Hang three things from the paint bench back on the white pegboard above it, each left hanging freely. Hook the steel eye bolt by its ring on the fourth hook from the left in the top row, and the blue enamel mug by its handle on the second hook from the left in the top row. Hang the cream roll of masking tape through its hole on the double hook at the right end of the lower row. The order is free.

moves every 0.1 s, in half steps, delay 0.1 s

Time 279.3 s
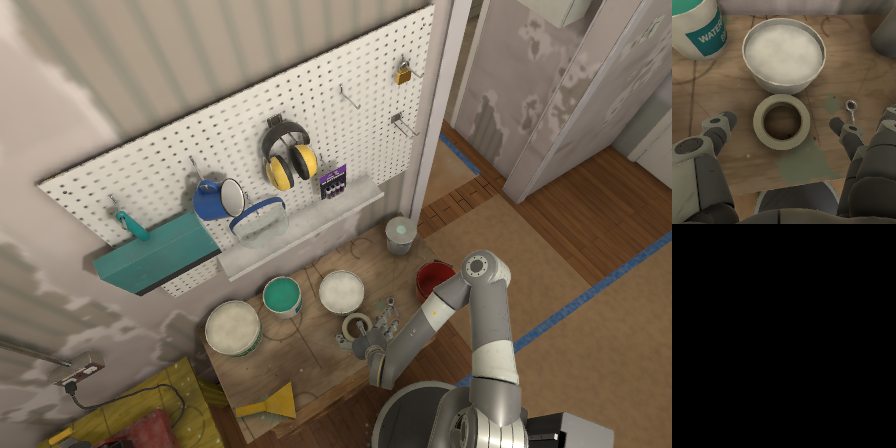C561 R495858347477574563592496538129t500423676i530625657m500575678r470625657e579758357

hold
R500500502
hold
hold
hold
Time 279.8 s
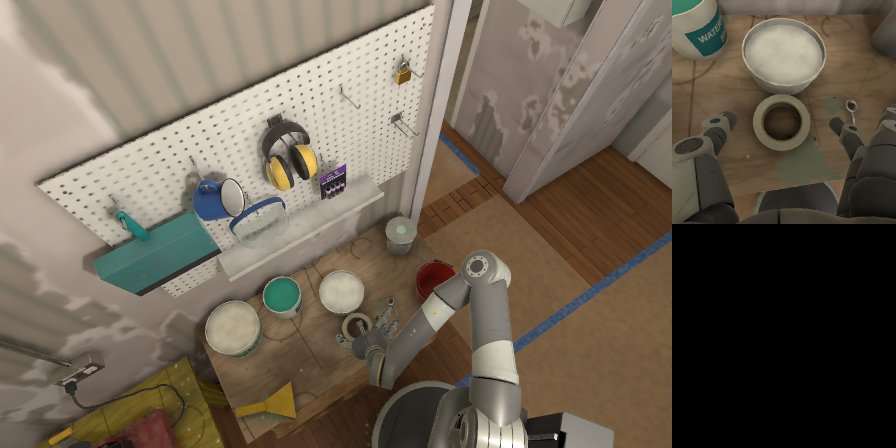C561 R496858347477574563592496538129t500423676i530625657m500575678r470625657e580758357

R498508502
R498518506
R497532510498500500500
R495544512
R495544512
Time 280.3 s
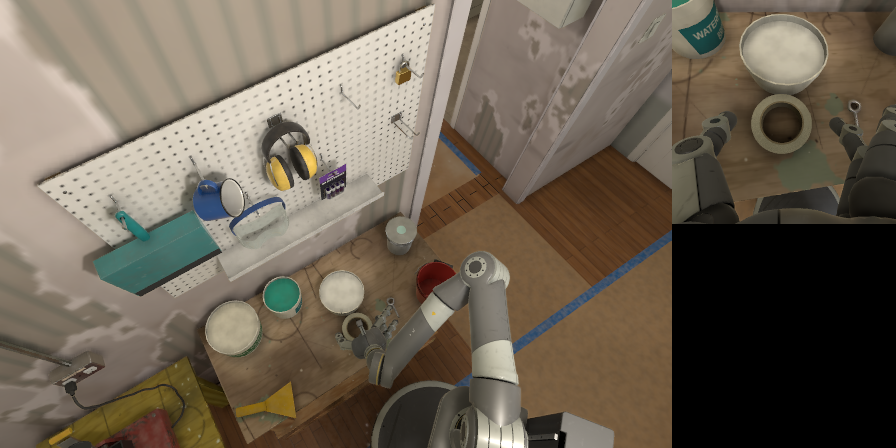C561 R495862349477574563592496538129t500423676i530625657m500575678r470625657e579760357

R495540508e496528500
R498534504e500530498
R500528502e498524498
R500522502e496512500
R500516502
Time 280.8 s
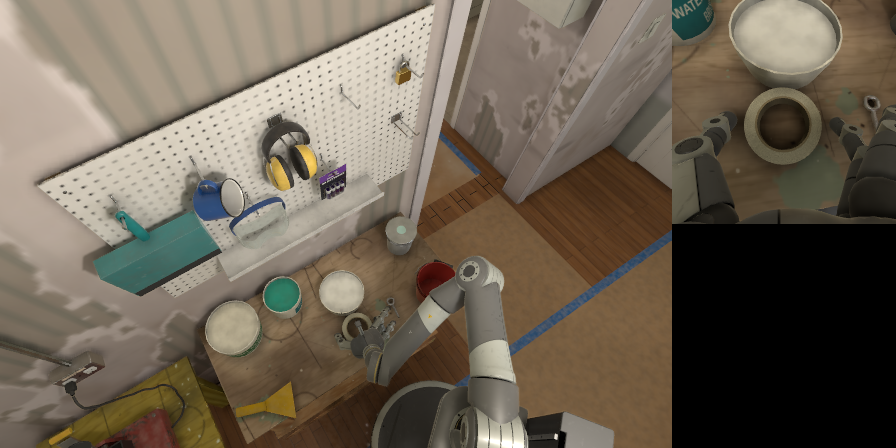C561 R494874351477575562592496538129t500423676i530625657m500575678r470625657e577768356

R500508502
hold
hold
hold
R500500500t500509500m500492500
Rt500513500m500489500
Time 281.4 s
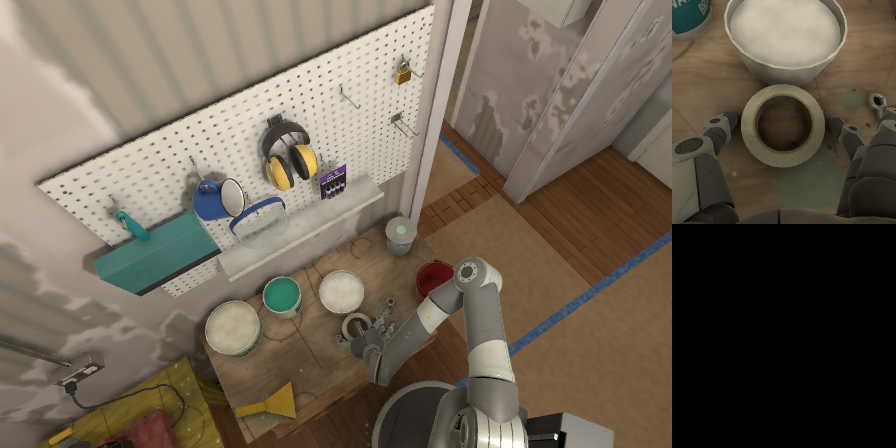C561 R494875351477575562592497538129t500423676i530625657m500575678r470625657e577769356

Rm500489500
Rm500496500
Rt500504500m500495500
Rt500500501i500499501m500489501r500498502
Rt500511502i500496504m500471499r500495504
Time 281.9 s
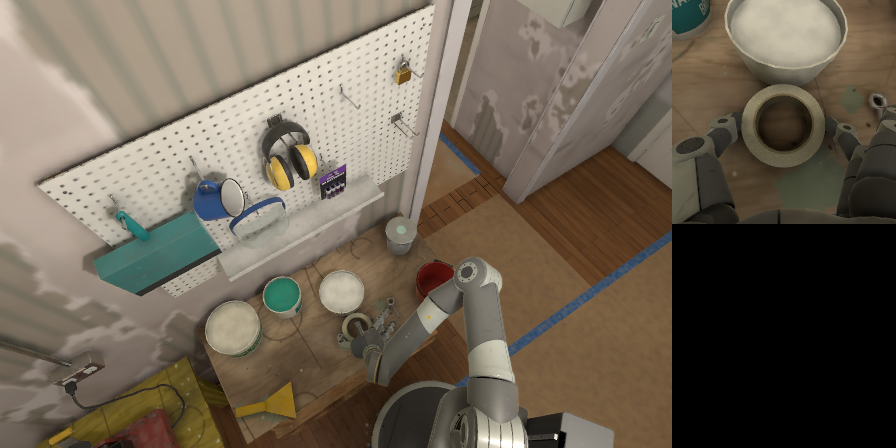C561 R494875351477575562592497538106t500434676i530625657m500563678r470625657e577769356

Rt500524500i500492507m500456494r500492506
Ri500491507m500461495r500493506
Rt500527498i500492507m500463494r500492506
Rt500521499i500492506m500471496r500492506
Rt500516500i500492505m500477498r500492506
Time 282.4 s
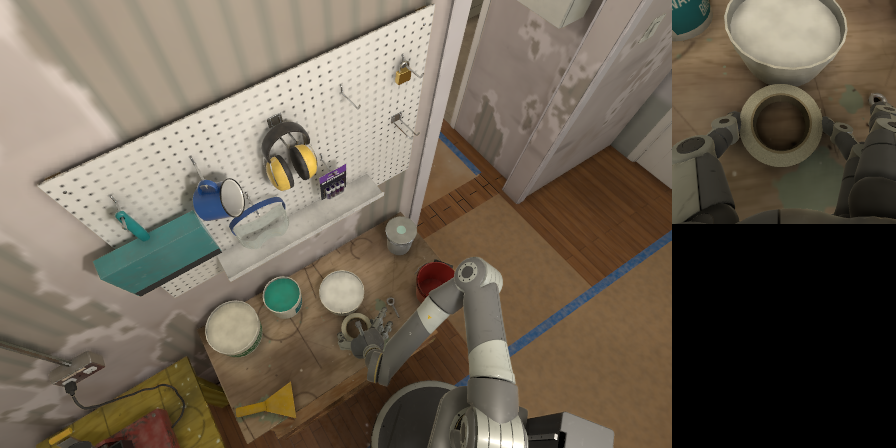C561 R494875351477575562592497538102t500433676i530614666m500558678r470614666e577769356

Rt500510500i500492505m500485499r500492505
R500490498t500507501i500494504m500490500r500492505
R503478492t500505501i500493504m500492500r500496503
R507458485t500504500i500497501m500493500r500497502
R510442481t500504500i500502498m500494500r500502499e516472499
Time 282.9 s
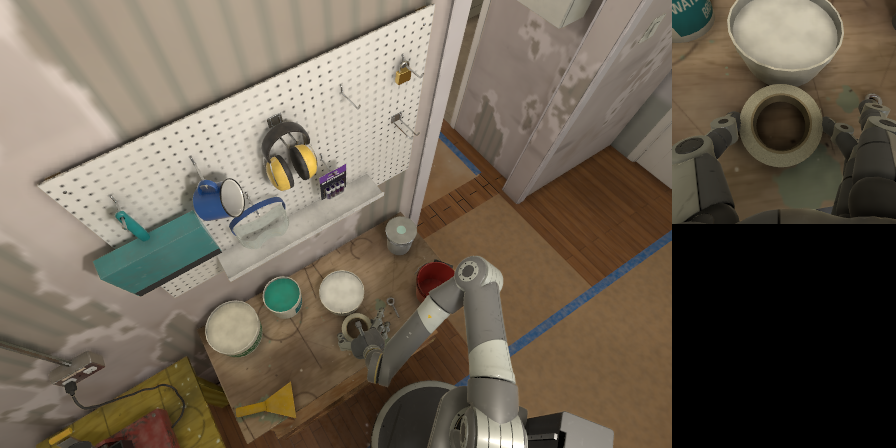C561 R495872350477575562592496538104t500432676i530603673m500559678r470607671e577767356

R510432481i500504497r500507495
R507430491502502502500t500506501m500493500
R502432528510506505500t500508501i500499501m500491500r500506496e514458497
R498436570519510508500i500495503r500501499e518468496
R502446600525514510500t500509501i500493504m500490500r500498501e524476496
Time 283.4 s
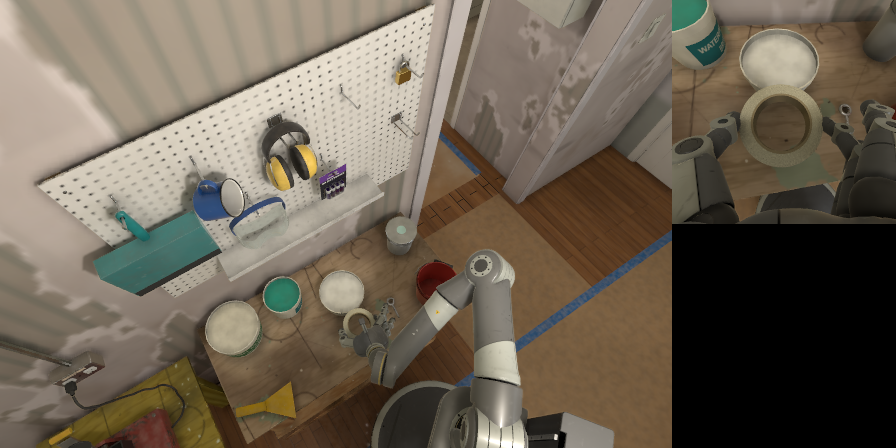C561 R496852354477569568594497534104t500432676i530604672m500560678r470612668e582755356

R509454613531514513500t500508501i500494503r500497502e523490494
R523452614533512515500i500495502r500495503e535492489
R535444605533510517500t500507500i500496502m500489500r500495503
R550430595533506519500i500497501
R559422583531502517500t500509501m500488500r500496502
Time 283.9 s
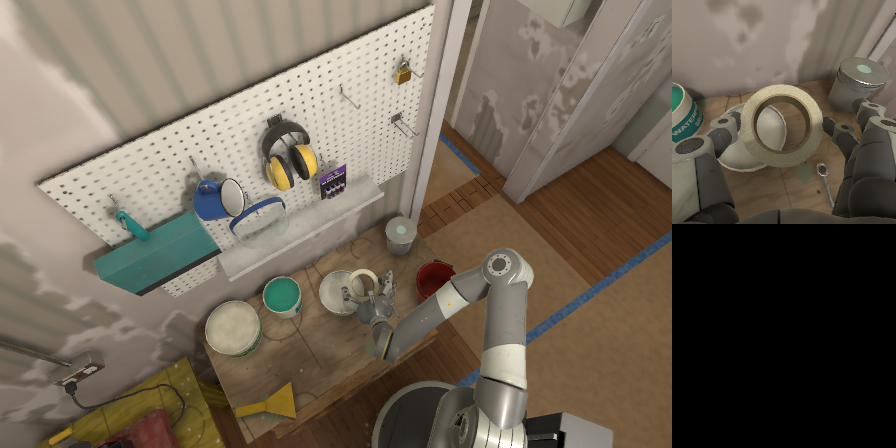C561 R504836384477543587597503524104t500433676i530596676m500560678r470605672e594748353

R564416570529500516500t500513501i500501499m500481499
R565410560529498514500t500522500i500504498m500468496
R568406554529498512500t500532498i500503499m500454492r500498501
R566402552527498512500t500533498i500500501m500454492r500497501
R562398547525498512500i500498501r500496502
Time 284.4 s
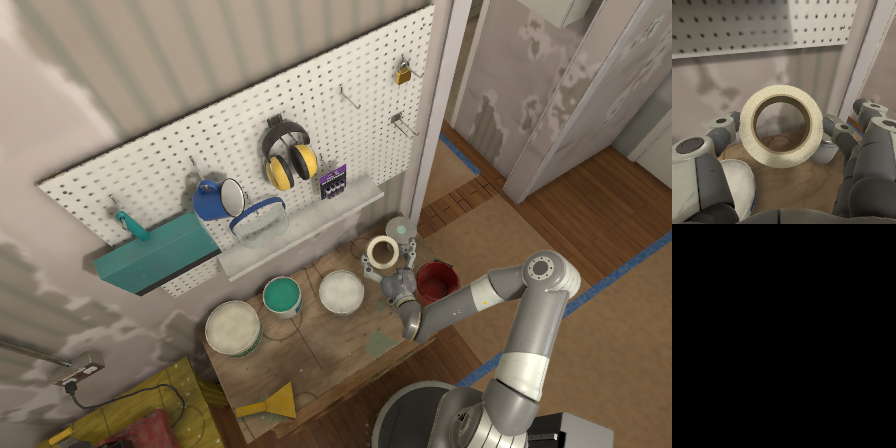C561 R520813400472518594596509527102t500434676i530598674m500559678r470602673e608734344

R557394541525498510500t500532498i500497501r500496502
R551390536523496508500m500454492r500496502
R545386532521496508500
R540386527520496506500e505418444
R534388525520494504500e474400448
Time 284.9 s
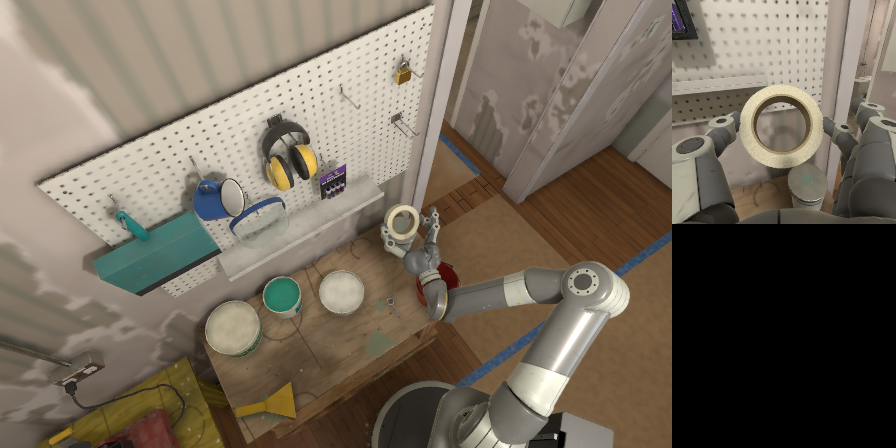C561 R534782411468496595594511532102t500434676i530595676m500559678r470596676e619714328

R530388525518492503500e451392444
R528386522516492503500e441398437
R528380524518492503500e437410437
R530380529518492502500e424420444
R527382538518492500500e415432455
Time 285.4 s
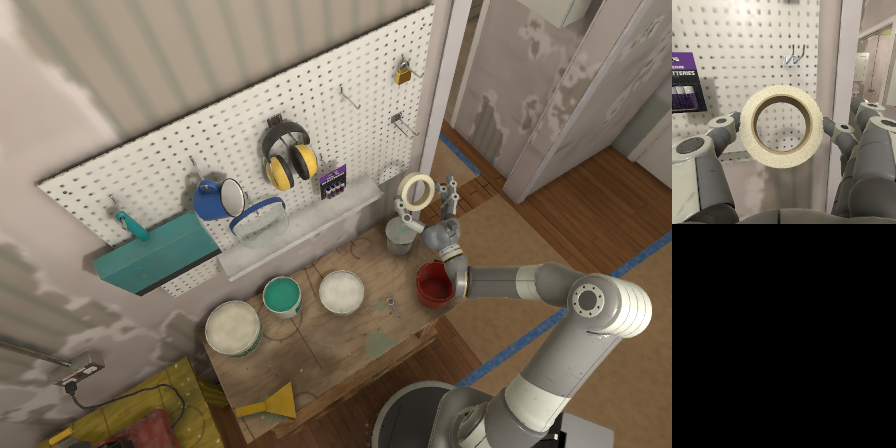C561 R542750418461480590591508541102t500434676i530595676m500559678r470596676e606686311

R520386546518492500500e418450469
R516402548514494499500e435472485
R510424547512496499500e454486498
R507450539508498501500e471496508
R502470528504498500500e483500509
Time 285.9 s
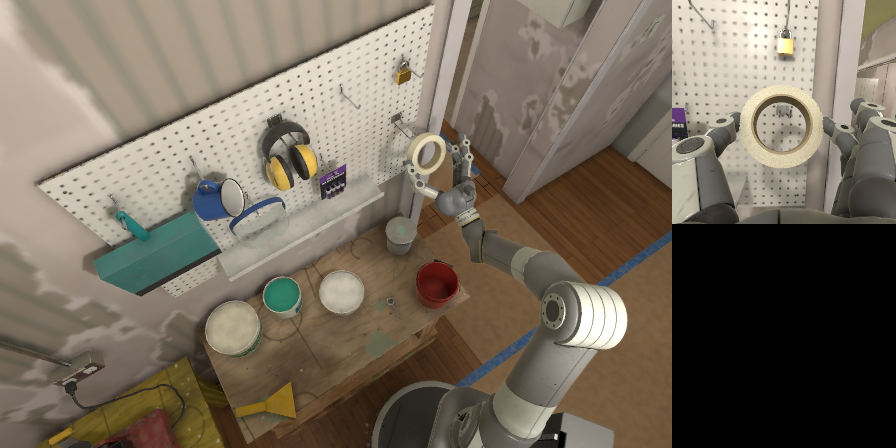C561 R547723431454468583587501549102t500434676i530595676m500559678r470596676e586674304

R501486514
hold
hold
hold
hold
R493500507502500500500
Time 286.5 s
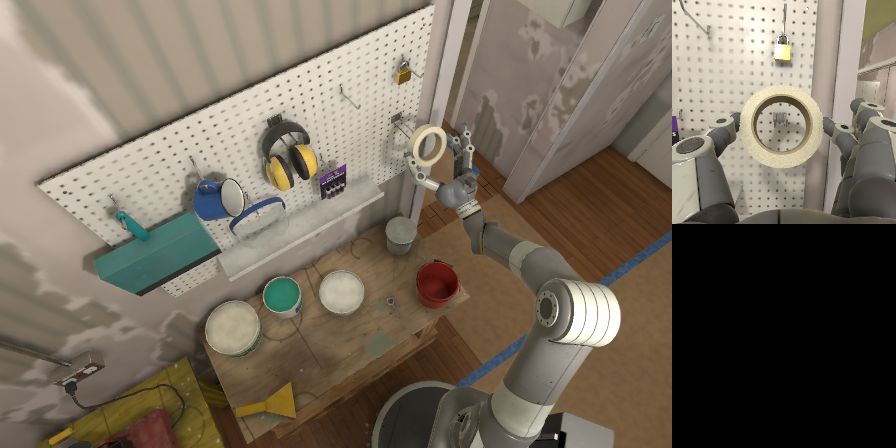C561 R547721433454468583587500549102t500434676i530595676m500559678r470596676e585674305

R488502519
R479506534504502502500
R474512544506502502500
R474518542508502505500
R479522534509500507500
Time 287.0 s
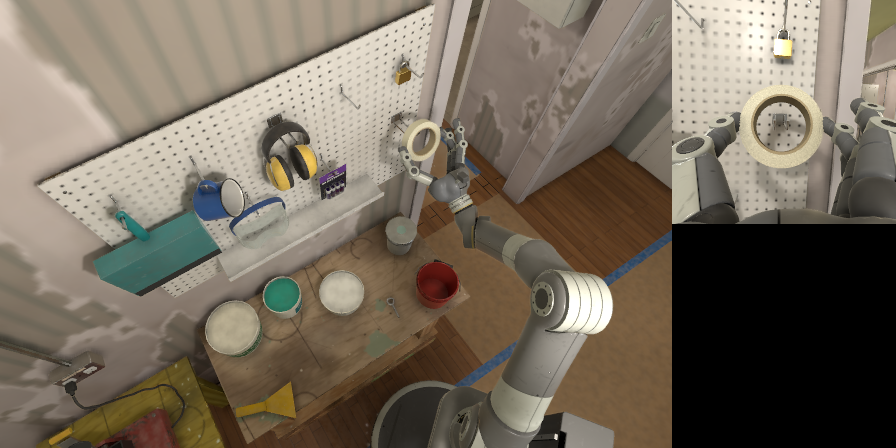C561 R542723441455464581587500548102t500434676i530595676m500559678r470596676e586681315

R484522527513500507500
R486524523515500509500
R488528519517500511500
R491528515517500511500
R493526511513500507500
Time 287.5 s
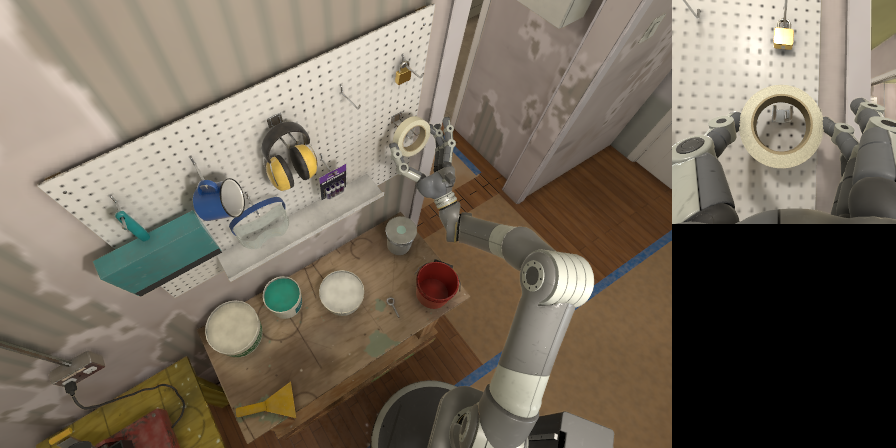C561 R538729447458451576587501548102t500434676i530595676m500559678r470596676e590693328

R493524507510500505500
R496520506508500505500
R498518504506500504500
R498510502
hold
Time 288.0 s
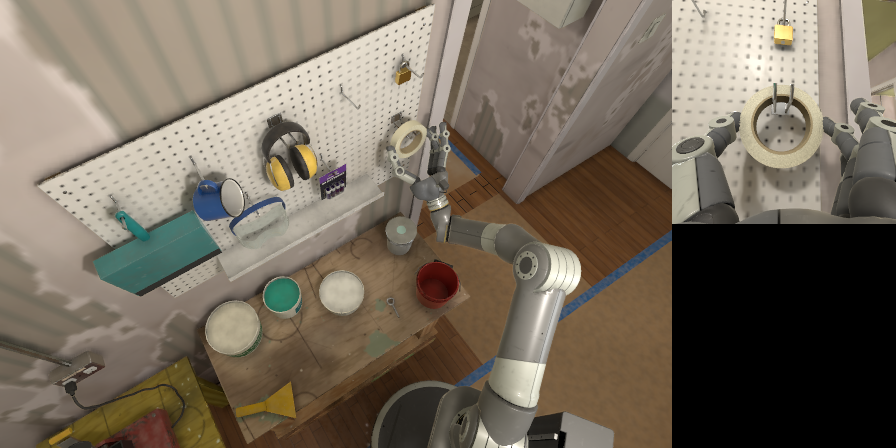C561 R537735449461442572588501548102t500434676i530595676m500559678r470596676e593705337

hold
hold
hold
R500500498t500516500m500476498
Rt500501500m500500501
Rt500498500m500501500
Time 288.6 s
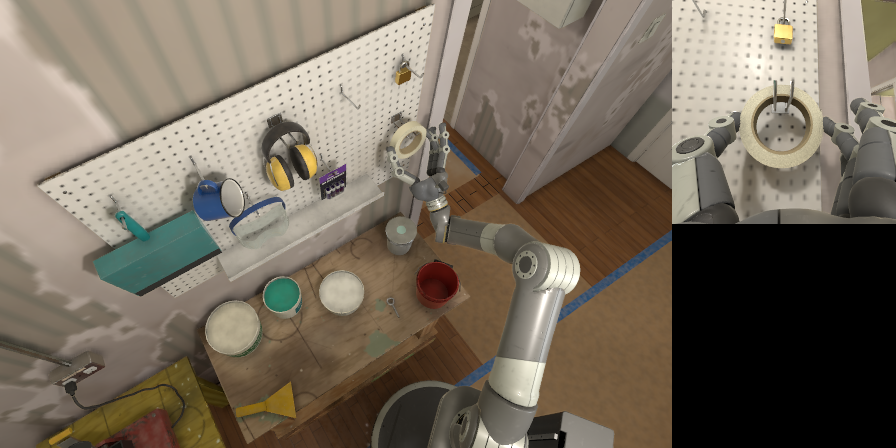C561 R537736449461442571588501548102t500434676i530595676m500559678r470596676e593705337

Rt500497500m500502500
Rt500496501m500502500
R500500498t500491501i500508496m500510500r500508496
R502502494t500491500i500519490m500512500r500517490
R507506489i500520488m500509500r500518489
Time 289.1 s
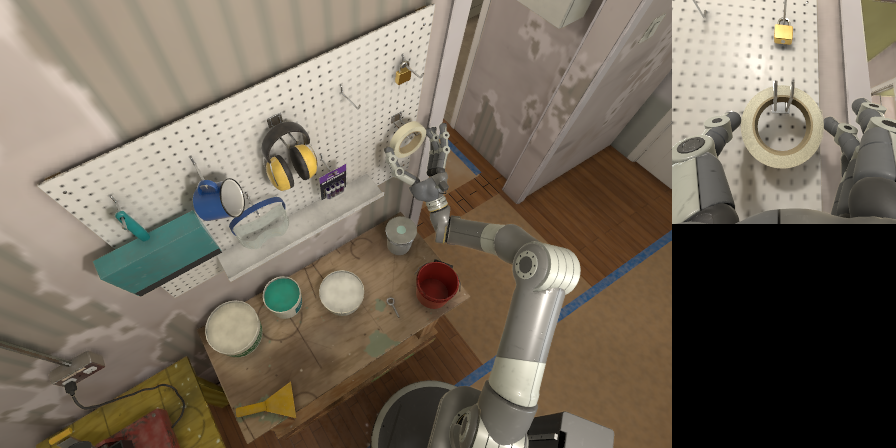C561 R537736449461442571588501548118t500426677i530600674m500568678r470600674e593705337

R512510481t500499499i500517488m500503500r500516489
R516514473t500502500i500512491r500513490
R521518462i500508493r500509493
R526522454t500501500i500504496r500506495
R528524452i500501499
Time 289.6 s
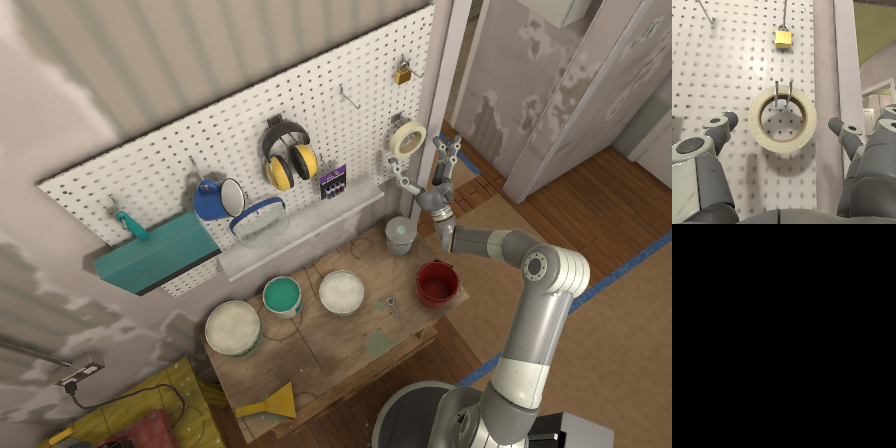C561 R541740441461442572588501548126t500424677i530622659m500573678r470623659e597705335

R528524454i500503497e523500490
R521520460i500503497
R517514469i500505496
R512510479i500503497
R509508487
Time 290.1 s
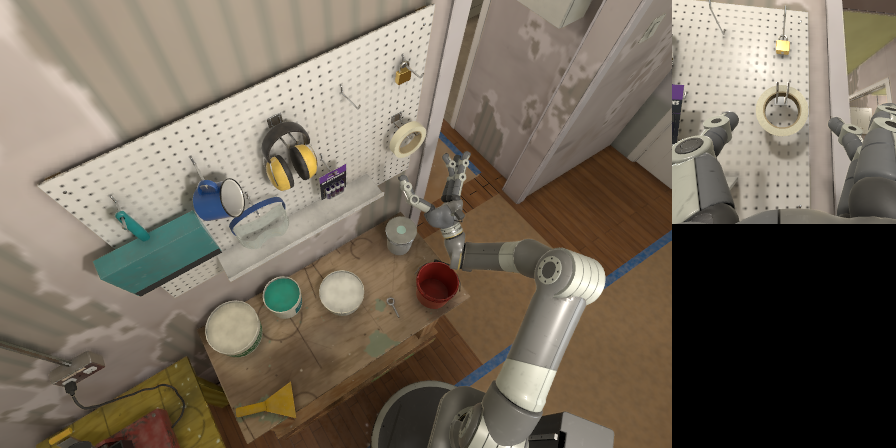C561 R548745430461442572588501548125t500425676i530621660m500573678r470624657e604704332

R503504492i500505496
Ri500505496
R500500500
hold
R500502500t500504500m500496500
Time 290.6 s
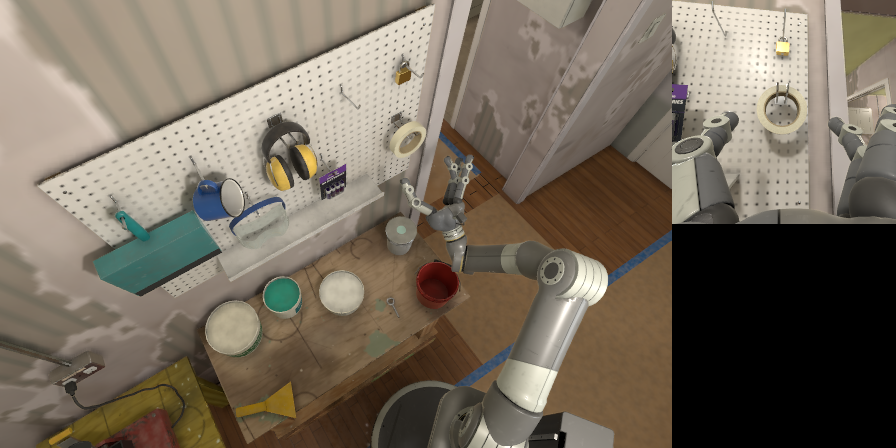C561 R548746429461442571588501548125t500425676i530624658m500573678r470624657e604705332

R498506496502498496500t500511500m500488500
R497512494505496492500m500488500
R495522488509492487500t500508500m500488500
R492530481516486479500t500505500m500488500
R490542475520482472500t500505500m500488500
